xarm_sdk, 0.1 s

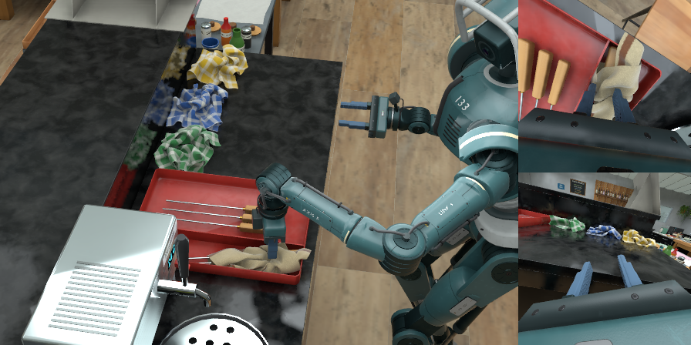R 393 -189 32, 100 1 -2, 2 -91 42, 47. L 519 357 46, 0 0 -100, -25 97 0, 31. Base. Camera 372 1545 1359, 11 -73 -67, -99 -16 1
right.set_servo_cartesian([393.0, -188.7, 31.8, 92.3, -65.2, 88.4])
right.set_gripper_position(364)
left.set_servo_cartesian([518.8, 356.7, 45.6, -179.8, 0.2, -165.7])
left.set_gripper_position(242)
base.move(0.0, 0.0, 0.0)

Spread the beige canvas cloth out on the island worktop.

right.set_servo_cartesian([393.2, -188.6, 31.5, 92.6, -65.2, 88.1])
left.set_servo_cartesian([518.7, 358.2, 39.9, -179.8, 0.2, -165.7])
base.move(0.0, -0.1, 0.0)
